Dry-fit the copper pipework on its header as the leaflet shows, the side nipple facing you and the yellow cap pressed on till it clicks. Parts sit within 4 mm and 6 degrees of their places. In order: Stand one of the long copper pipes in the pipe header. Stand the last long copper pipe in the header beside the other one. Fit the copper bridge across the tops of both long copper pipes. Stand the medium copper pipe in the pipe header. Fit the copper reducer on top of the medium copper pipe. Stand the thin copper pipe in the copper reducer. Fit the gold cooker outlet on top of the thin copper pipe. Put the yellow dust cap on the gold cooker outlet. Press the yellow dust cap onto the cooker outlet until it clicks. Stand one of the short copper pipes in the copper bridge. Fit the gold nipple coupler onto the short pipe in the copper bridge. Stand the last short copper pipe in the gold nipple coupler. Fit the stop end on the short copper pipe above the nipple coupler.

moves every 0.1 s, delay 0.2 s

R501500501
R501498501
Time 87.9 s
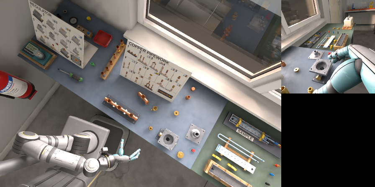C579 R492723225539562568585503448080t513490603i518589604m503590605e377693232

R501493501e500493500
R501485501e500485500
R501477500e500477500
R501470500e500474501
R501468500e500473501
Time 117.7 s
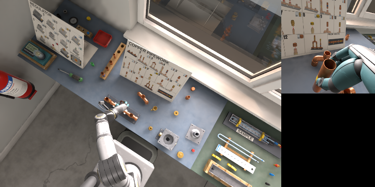C579 R476753284491589545598500518016t513524604i518554605m503553605e480651213

hold
hold
hold
R501500500
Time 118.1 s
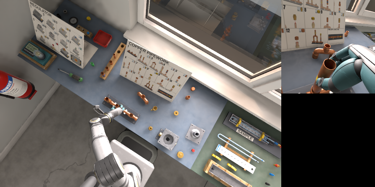C579 R471755280491589545598500518016t513524604i518554605m503553605e478652213

hold
R502501500499501499500
R502502502497501499500
R502504502496500499500
R502505502
R502506501
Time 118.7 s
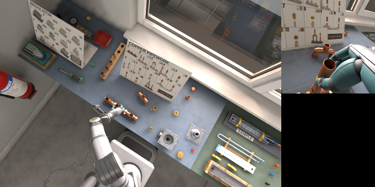C579 R471755280492590543598500518016t513524604i518554605m503553605e478652214

R501506500
R501506500
R501506499
R501507500
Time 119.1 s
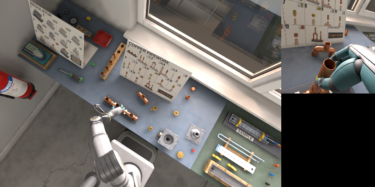C579 R471757280493591542598500518016t513524604i518554605m503553605e477654215

R501507500
R501507500
R501506500
R501506499
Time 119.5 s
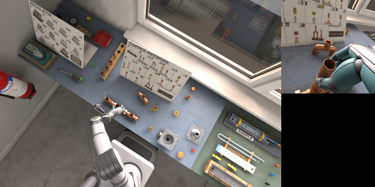C579 R471760280493591542598500518016t513524604i518554605m503553605e477655217

R501506500
R501505500
hold
hold
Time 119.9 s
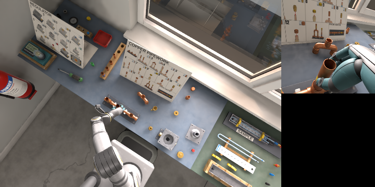C579 R471762280493591542598500518016t513524604i518554605m503553605e476656218

hold
Rt501504499i500498500m500499500
Rt500501500i500499500m500499500
Rt500499500i500501500m500501500
R501500500t500498500i500501500m500501500
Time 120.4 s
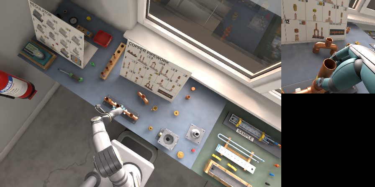C579 R471763280493591542598500518017t513524604i518554606m503553605e476656219

Rt500498500i500502500m500502500
Rt500497500i500503500m500503500
Rt500495500i500506500m500506500
hold
Ri500503500m500504500
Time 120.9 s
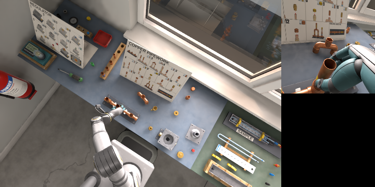C579 R471763280493591542598500518023t513521605i518557606m503556605e476656219

hold
R501498499t500498500i500501500m500502500
R502492498t500493500i500507500m501507500
R502483495
R505471492500499500500
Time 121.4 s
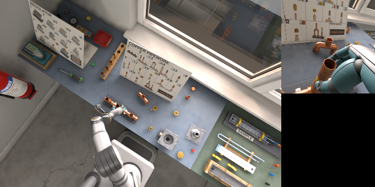C579 R471763280493591542598500518031t513517605i518561606m503561605e476656219

R508461491500498500500
R517458492500497500500
R527461495500495500500
R540475502499494499500
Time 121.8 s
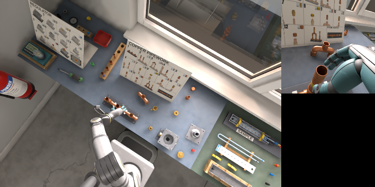C579 R472755278492591542598500519044t512511605i518568606m504568605e479652213

R550491510499493499500
R555508519499493499500
R555520525499493500500
R552530528499494500500
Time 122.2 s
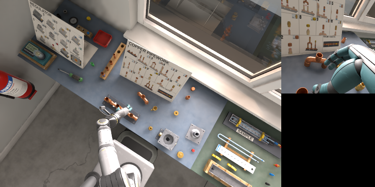C579 R483745278490591541597499525044t512511605i518568606m504568605e484646202

R549536529500494500500
R544538528501495500500
R539536525501495501500
R530530520501496501500
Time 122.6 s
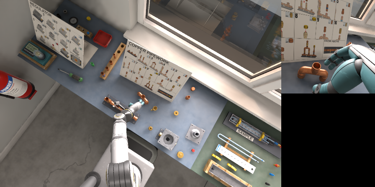C579 R500754287487591539595500532044t512511605i518568606m504568605e488650211

R522523515
R513514509
R506506504501499500500
hold
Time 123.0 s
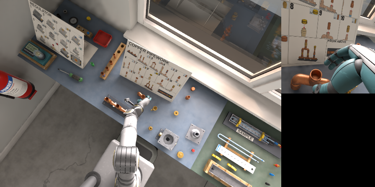C579 R511764294485591539593500537044t512511605i518568606m504568605e492657222

R501500500
hold
hold
hold
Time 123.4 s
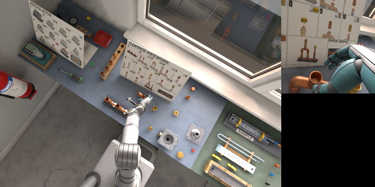C579 R512766295484591539593500538044t512511605i518568606m504568605e493658223

R499507503
R498514505t500504500i500497500m500497500e497511512
R497520507i500498500m500499500
R498519507t501509499i500495499m500497499
R499514505t500501500i500499500m500499500
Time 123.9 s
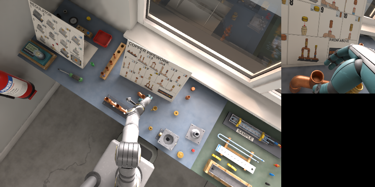C579 R512768296484591539593500537043t513512605i518567606m504567605e493659225

Rt500504500i500497500m500498500
Rt500497500i500500501
Rt500501500i500498500m500498500
Rt500504500i500493500m500493500
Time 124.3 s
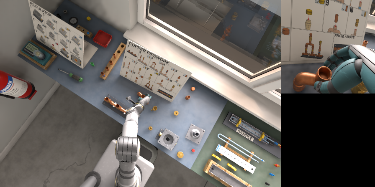C579 R511773298484591539593500537035t513517604i518564605m504565605e493663229

Rt500510500m500489500
Rt500504500i500494500m500495500
Ri500494500m500495500
Rt500502499i500497499m500499499
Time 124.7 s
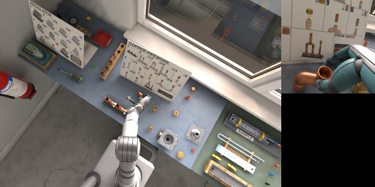C579 R511773298484591539593500538023t513521605i518558606m504557605e493663229

Rt500508498i499496498m500498499
Rt500507499i500498499m500500499
Rm500499500
Rt501506499i500496500
